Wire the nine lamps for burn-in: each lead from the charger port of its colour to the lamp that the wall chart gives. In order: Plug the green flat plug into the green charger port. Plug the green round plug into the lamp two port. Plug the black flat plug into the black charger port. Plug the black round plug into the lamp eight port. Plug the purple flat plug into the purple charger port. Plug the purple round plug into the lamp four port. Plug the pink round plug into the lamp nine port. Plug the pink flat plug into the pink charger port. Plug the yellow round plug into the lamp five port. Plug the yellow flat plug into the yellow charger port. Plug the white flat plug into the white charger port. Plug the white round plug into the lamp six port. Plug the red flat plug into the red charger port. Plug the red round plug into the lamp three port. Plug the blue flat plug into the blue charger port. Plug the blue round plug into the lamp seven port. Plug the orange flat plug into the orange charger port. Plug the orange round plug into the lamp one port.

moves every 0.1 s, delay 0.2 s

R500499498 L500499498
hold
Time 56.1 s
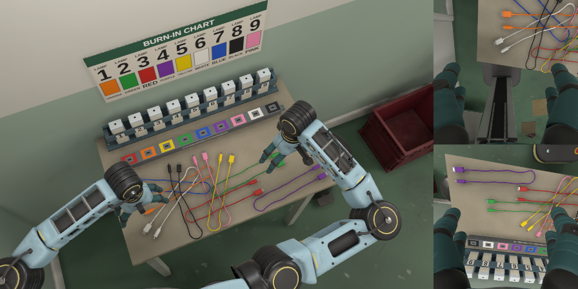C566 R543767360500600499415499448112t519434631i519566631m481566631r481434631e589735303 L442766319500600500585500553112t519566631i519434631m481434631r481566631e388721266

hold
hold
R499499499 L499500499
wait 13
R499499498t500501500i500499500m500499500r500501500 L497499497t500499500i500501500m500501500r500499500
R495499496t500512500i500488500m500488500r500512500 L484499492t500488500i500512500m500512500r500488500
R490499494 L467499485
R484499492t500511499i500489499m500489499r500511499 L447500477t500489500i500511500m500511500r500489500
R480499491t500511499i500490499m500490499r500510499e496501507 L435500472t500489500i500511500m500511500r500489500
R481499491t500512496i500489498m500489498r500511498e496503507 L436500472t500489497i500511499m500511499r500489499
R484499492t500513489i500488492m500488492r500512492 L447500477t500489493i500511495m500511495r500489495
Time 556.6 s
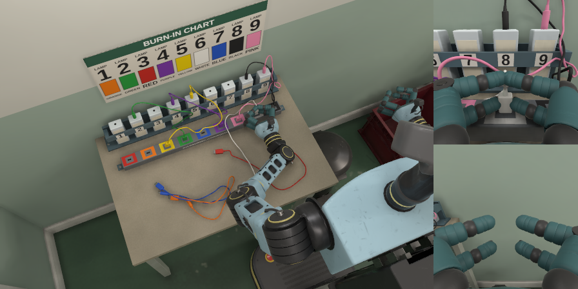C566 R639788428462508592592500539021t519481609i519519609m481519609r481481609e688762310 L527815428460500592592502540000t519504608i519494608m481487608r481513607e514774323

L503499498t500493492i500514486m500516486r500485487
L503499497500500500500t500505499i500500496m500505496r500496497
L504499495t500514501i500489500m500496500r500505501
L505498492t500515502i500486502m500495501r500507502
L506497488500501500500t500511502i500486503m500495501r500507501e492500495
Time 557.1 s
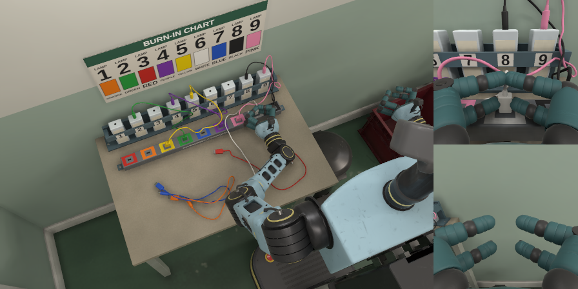C566 R638788429462509592592500539021t519481609i519519609m481519609r481481609e688762310 L527815428460501592592502540000t519507607i519494607m481485608r481513608e514774322

L505495484499507500500t500504501i500494502r500504501
L502493479498515499500i500498500m500499500r500501500
L499491469496526499500
L497490458494535499500
L495491447493541500500e424458457
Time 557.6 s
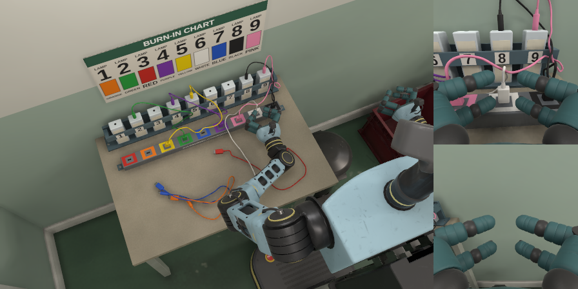C566 R639788429462509592592500539021t519481609i519519609m481519609r481481609e688762310 L530813423469503595595502531023t519520609i519480609m481480609r481520609e508774319

L493493442491544501500
L492497441491542502500
L491499444490538503500
L491501446490535504500
L490502448490532505500
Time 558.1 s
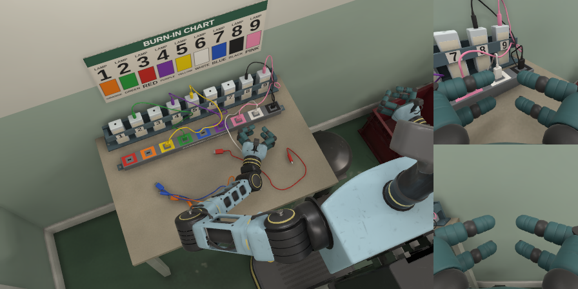C566 R638788428461509592592500539021t519481609i519519609m481519609r481481609e688762310 L529811402524513596597503476023t519519609i519480609m481480609r481519609e480759302

L490503446489530507500
L491504442488528508500
L491504437485524512500
L493505433482519515500
L496504437479508517500
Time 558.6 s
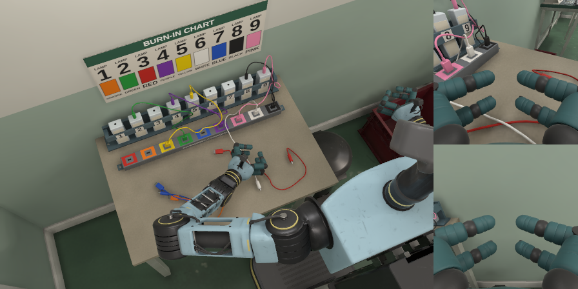C566 R638788428462509592592500539021t519481609i519519609m481519609r481481609e688762310 L526812379559530575578504438023t519519609i519480609m481480609r481519609e469740294

L500504446479497518500
L503502462483491515500
L505501475487490511500
L504501484490491508500
L503502489491491507500
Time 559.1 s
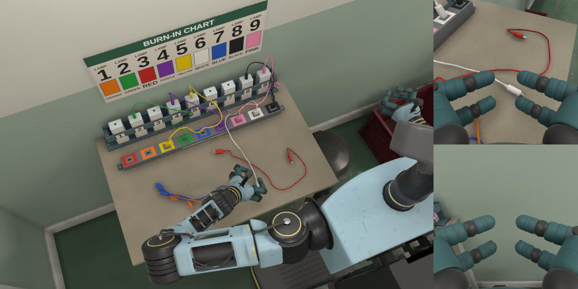C566 R638788428462509592592500539021t519481609i519519609m481519609r481481609e688762310 L525814357552560561575503434023t519519609i519480609m481480609r481520609e466727280

L503502491489487507500
L505502492486481509500
L506501492483475509500
L507500494480471510500e503525512
L507501496478469509500e504533521
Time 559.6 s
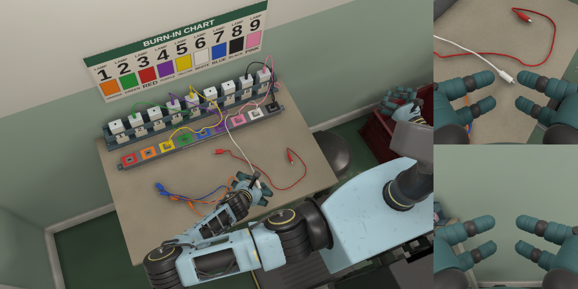C566 R638788428462509592592500539021t519481609i519519609m481519609r481481609e688762310 L526815353534575557586501448023t519519609i519480609m481480609r481520609e468729273

L509502497475468507500e506539532
L509504499472467505500
L509505501469465502500
L509506502468466500500
L508507502469469498500
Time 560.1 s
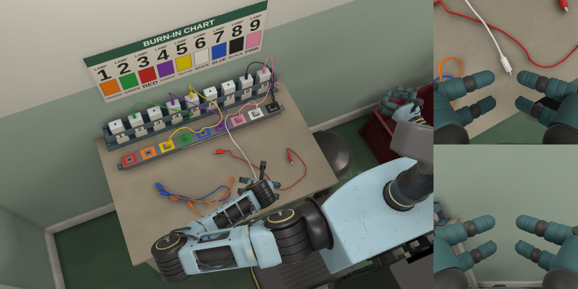C566 R638788428462509592592500539021t519481609i519519609m481519609r481481609e688762310 L528817351504593537600500491023t519519609i519480609m481480609r481519609e470741282

L507508502475476497500
L505509502483484497500
L503508501490491498500
hold
hold
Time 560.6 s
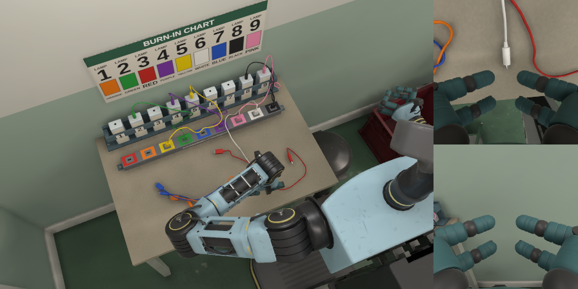C566 R638788428462509592592500539021t519481609i519519609m481519609r481481609e688762310 L531820351499600502596500527023t519519609i519480609m481480609r481519609e476753298

hold
hold
hold
L500500499
L500501499
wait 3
L499503505t500499500m500501500
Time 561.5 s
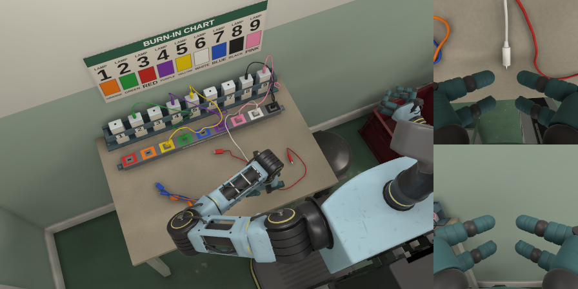C566 R638788428462509592592500539021t519481609i519519609m481519609r481481609e688762310 L531822351500600500596500529023t519519609i519480609m481480609r481519609e477754299

L497508512500499500500t500497498i500505498m500505498r500495498
L495514520t500497500i500503500m500503500r500497500
L494520524500498500500t500496498i500506497m500506497r500494497e507506514
L494523522t500500501i500500501m500500501r500500501e507506513
L495524518501498500500t500500501
L497522511t500501501
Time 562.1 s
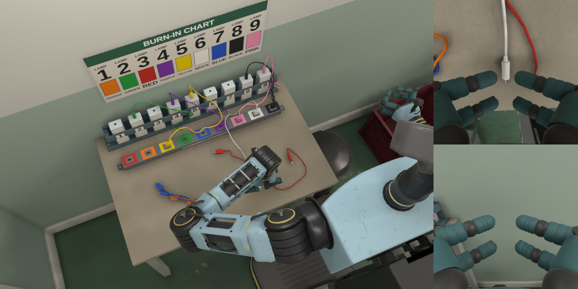C566 R638788428462509592592500539021t519481609i519519609m481519609r481481609e688762310 L530826357500600499595500530016t519516608i519484608m481484608r481516608e478756302

L498518505
L499513501
L500508500
hold
hold
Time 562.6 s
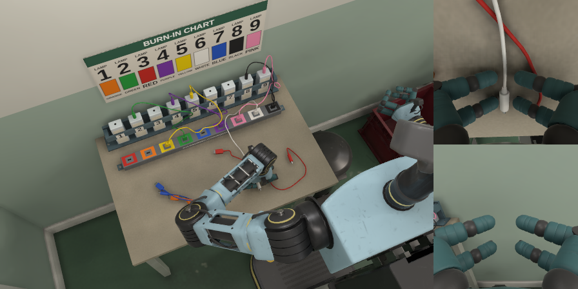C566 R638788428462509592592500539021t519481609i519519609m481519609r481481609e688762310 L528834362500600499595500532017t519516609i519483609m481484609r481516609e481759305

hold
Lt500496501i500504501m500504501r500496501
hold
Lt500496501i500504501m500504501r500496501
Lt500496501i500504501m500504501r500496501
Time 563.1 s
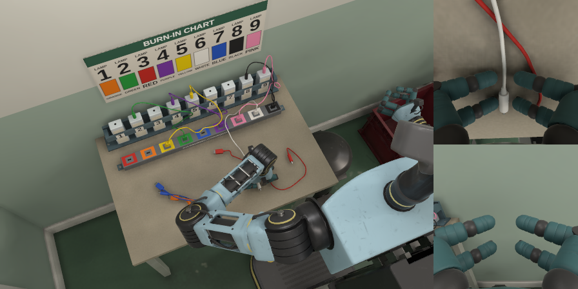C566 R639788428462509592592500539021t519481609i519519609m481519609r481481609e688762310 L528834362500600500595500532015t519515608i519484608m481484608r481516608e481759305

Lt500496501i500504501m500499501r500501501
Lt500496501i500504501
Lt500496501i500504501
Lt500496501i500504501
Lt500498501i500502501
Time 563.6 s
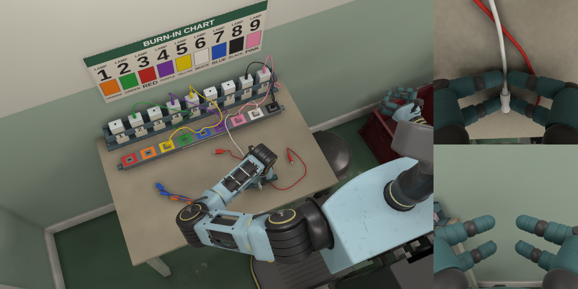C566 R639788428462509592592500539021t519481609i519519609m481519609r481481609e688762310 L529834362500600500595500532001t519508608i519491608m481487608r481512608e481759306

Lt500499499i500503499m500503499r500497499
Lt500497497i500506496m500507497r500493497
Lt500495496i500509494m500509495r500491495
Li500508495
L498500499
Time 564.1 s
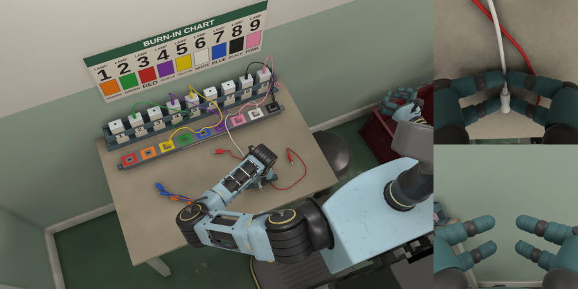C566 R639788428462509592592500539021t519481609i519519609m481519609r481481609e688762310 L529834362500600500595500532000t519507608i519491608m481488608r481512608e481759305

L498495499
L498487499
L499481499
L500484499
L501491498
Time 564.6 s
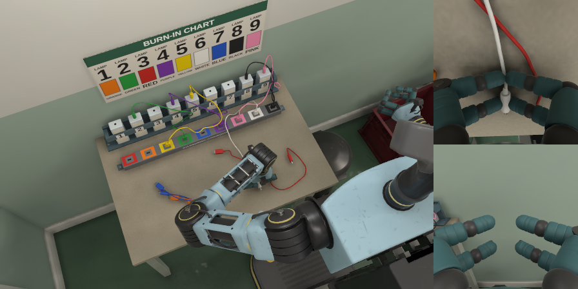C566 R638788428462509592592500539021t519481609i519519609m481519609r481481609e688762310 L528832362500600500595500532000t519507608i519492608m481489608r481511608e481759305

hold
hold
hold
L500491500
L500480502501501500500
L499463506506505500500
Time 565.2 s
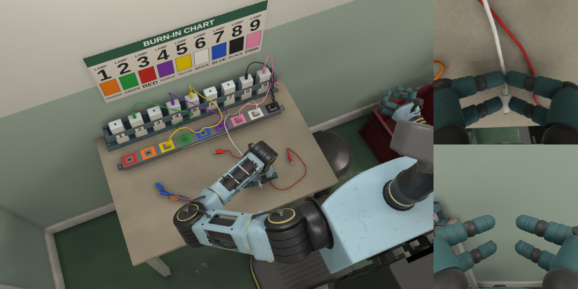C566 R638788428462509592592500539021t519481609i519519609m481519609r481481609e688762310 L528829362500600500595500532000t519507608i519492608m481489608r481511608e480757305

L498450510513509501500e484479494
L496442515523516500500
L494442519530521499500
L492448524535524496500
L491455527536525494500
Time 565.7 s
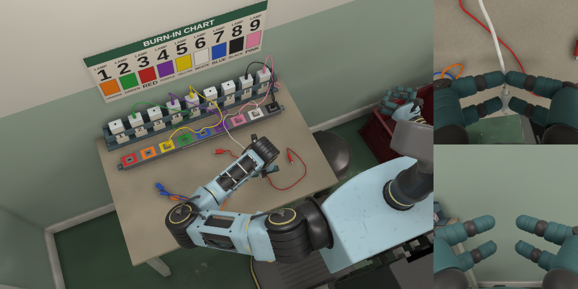C566 R638788429462509592592500539021t519481609i519519609m481519609r481481609e688762310 L527812366501599516598496521000t519507608i519492608m481489608r481511608e476752303

L489462530535524491500
L488468532534522489500
L485471534533520487500
L483473536531517486500
L481475536528512487500
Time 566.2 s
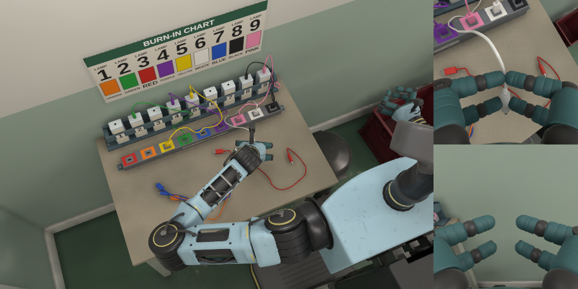C566 R638788428461509592592500539021t519481609i519519609m481519609r481481609e688762310 L524795379522580556597485483000t519506608i519492608m481489608r481511608e468739288

L481478535525508488500
L482482531521503490500
L483485527518500492500
L483486526516498493500
L482485527515496494500
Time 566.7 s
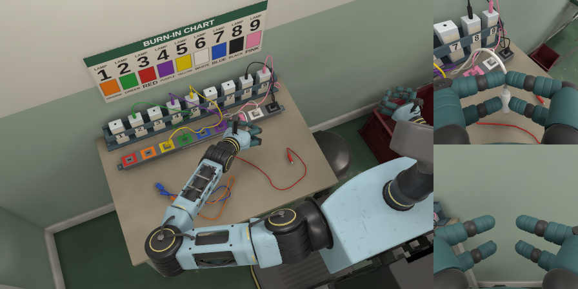C566 R638788428462509592592500539021t519481609i519519609m481519609r481481609e688762310 L518786393544551574590478462000t519506608i519493608m481489608r481511608e467734285

L477482535518490495500
L471480542521484496500
L467479547522477498500
L465480548521472501500
L464483547518467505500
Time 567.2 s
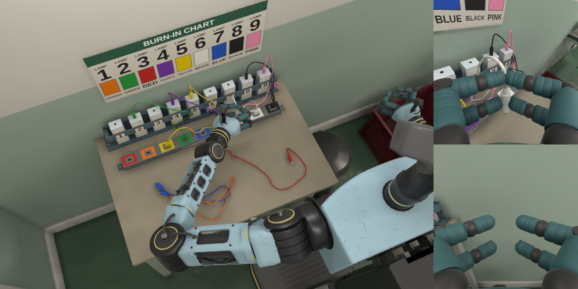C566 R638788428462509592592500539021t519481609i519519609m481519609r481481609e688762310 L509778408538528588592480467000t519506608i519493608m481489608r481511608e469741287

L464489545515464509500
L465499544512461511500
L467510542509460512500
L473522536506465511500
L481530528504473509500
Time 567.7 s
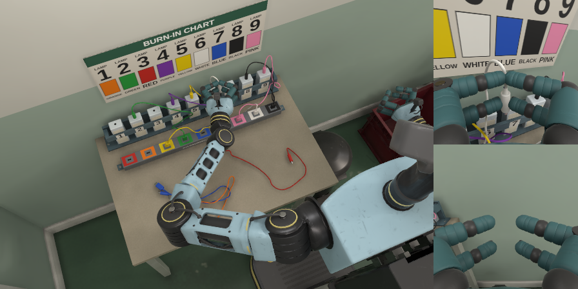C566 R638788428462509592592500538021t519481609i519519609m481519609r481481609e688762310 L493773428492506600599492508000t519506608i519493608m481489608r481511608e471744303

L489530518502483506500
L495525509
L499515504
hold
hold
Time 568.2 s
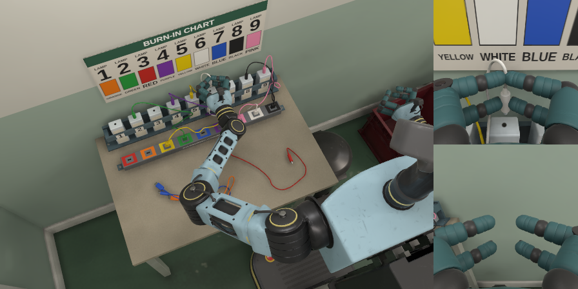C566 R638788428462509592592500539021t519481609i519519609m481519609r481481609e688762310 L485784438463499593593501537000t519506608i519493608m481489608r481511608e483754319

L500500499
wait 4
L500498499
hold
hold
hold
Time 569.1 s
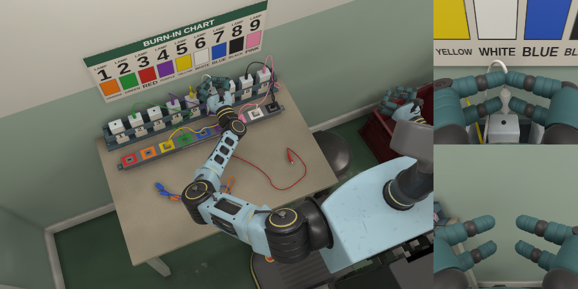C566 R638788428462509592592500539021t519481609i519519609m481519609r481481609e688762310 L485785438462499593593501538000t519506608i519493608m481489608r481511608e485755320

L498503500494500497500
L497508501488500495500
L497511502485500494500
L498513502486500495500
L499510501490500496500
L499507500
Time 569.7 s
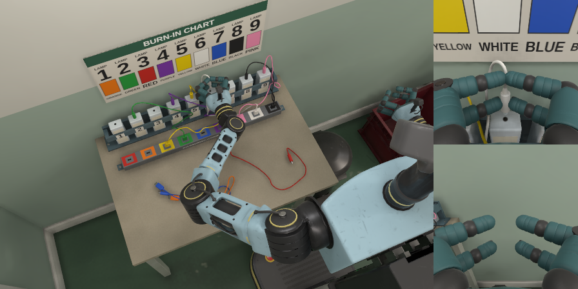C566 R638788428462509592592500539021t519481609i519519609m481519609r481481609e688762310 L485787438462510592593501538000t519506608i519493608m481489608r481511608e484754320

L500505500
hold
L500502500
L500501500
L499501501
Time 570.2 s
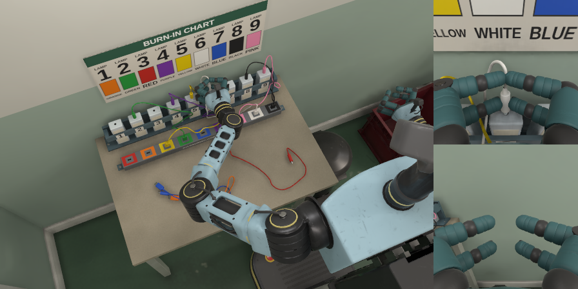C566 R638788428462509592592500539021t519481609i519519609m481519609r481481609e688762310 L484791439463519591593501538000t519506608i519493608m481489608r481511608e483753321

L499501501
L499501501501500501500
L499501501503500501500
L500501499506500503500
L500501497510500504500e505507500
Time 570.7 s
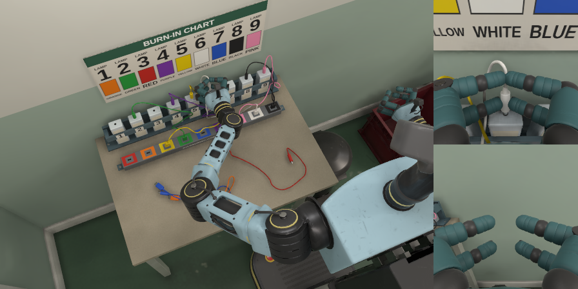C566 R638788428462509592592500539021t519481609i519519609m481519609r481481609e688762310 L484791440463519591593501538000t519506608i519493608m481489608r481511608e484753321

L501501494514500506500
L502501494515500506500
L502501495512500505500
hold
hold
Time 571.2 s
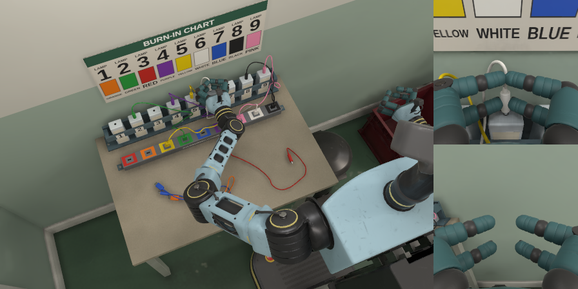C566 R639788428462509592592500539021t519481609i519519609m481519609r481481609e688762310 L484791438462505592593501538000t519506608i519493608m481489608r481510608e486756321

hold
hold
L499502499t500495497i500508495m500508495r500492495
L499504499t500493495i500511492m500512492r500488492
L499506500i500512491m500512491r500488491
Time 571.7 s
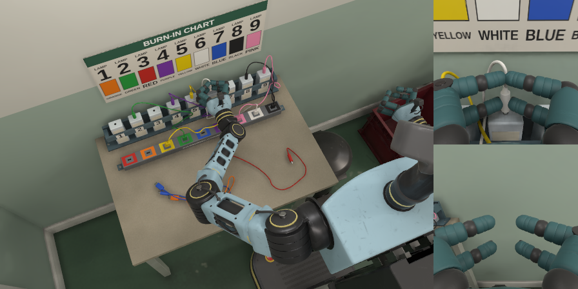C566 R639788428462509592592500539021t519481609i519519609m481519609r481481609e688762310 L485791438462499592592501538000t519506608i519493608m481489608r481510608e487758321

L500508500t500492494
L500509500r500488491
L499509500
L499509500m500512491
hold
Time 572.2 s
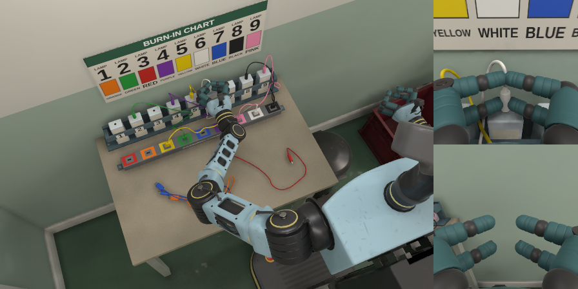C566 R639788428462508592592500539021t519481609i519519609m481519609r481481609e688762310 L485791438462498592592501538000t519505608i519494608m481490607r481510607e488758321

hold
hold
L501502499t500494495i500509492m500510492r500490492
L503499497500500500500t500502499i500501497m500503497r500497497
L503498496t500511501i500491501m500495501r500506501
L504498495t500513502i500487502m500492502r500509502
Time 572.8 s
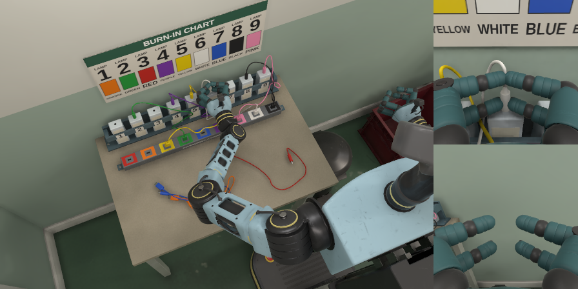C566 R639788428462508592592500539021t519481609i519519609m481519609r481481609e688762310 L485792438462499592592501538000t519505608i519494608m481490607r481510607e488758321

L505498492t500513502i500487502m500492502r500510502
L505496488500501500500t500506501i500493501m500494501r500506501
L504494483497506499500t500502500m500498500r500502500
L503491477493512499500t500499500
L500490467487521499500
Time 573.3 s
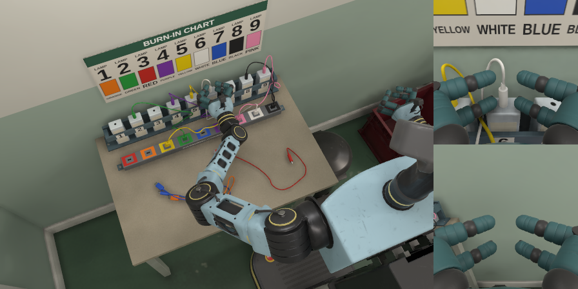C566 R638788428462509592592500539021t519481609i519519609m481519609r481481609e688762310 L487792436462499593593501538023t519520609i519481609m481481609r481519609e487759319

L498490458482529499500
L496492452478533500500
L494496451477534501500
L493500452476533503500
L493504454475532505500
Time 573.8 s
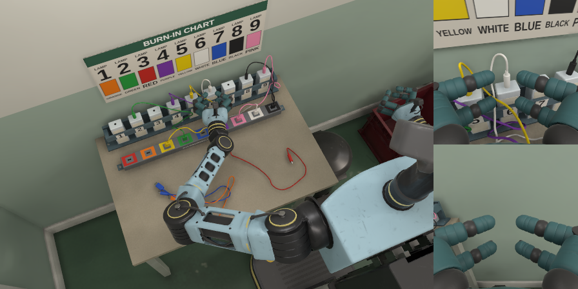C566 R638788428461509592592500539021t519481609i519519609m481519609r481481609e688762310 L487789423489517598599505510022t519519609i519480609m481481609r481519609e473747303

L494507454472531508500
L494511455470530510500e492463491
L496517456466527514500
L498525459463524518500
L502531466461522522500
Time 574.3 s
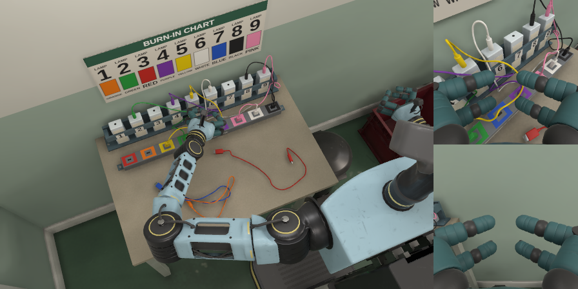C566 R638788428462509592592500539021t519481609i519519609m481519609r481481609e688762310 L486792404527551582593508464022t519519609i519480609m481481609r481519609e466729291

L506535474461522525500
L509536483464525528500
L512536491468530529500e515498565
L512533496475537527500e520499566
L511529499481542524500
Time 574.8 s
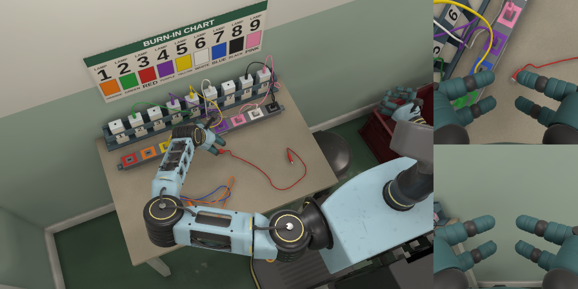C566 R638788428462509592592500538021t519481609i519519609m481519609r481481609e688762310 L488805390527590535573505432022t519519609i519480609m481481609r481519609e466724302

L508522500488542520500
L507517500492538515500
L505514500496528510500
L503513500498517506500
hold
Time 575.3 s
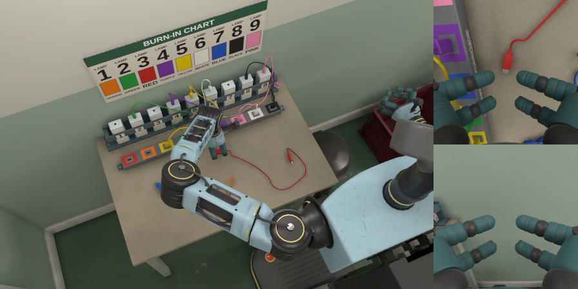C566 R638788428462509592592500538021t519481609i519519609m481519609r481481609e688762310 L492817389505600502526501404022t519519609i519480609m481481609r481519609e473724323

L500505500500503501500
L500501499
hold
hold
L505503500
